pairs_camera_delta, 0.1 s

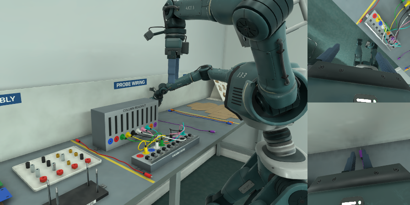R -37 59 1523, -48 72 50, 59 -15 79, 21. L 66 -83 699, -1 98 22, 20 -21 96, 110. Base. Camera 450, 1 -98 -22

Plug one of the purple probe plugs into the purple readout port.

R: position x=+2 y=+11 z=+3
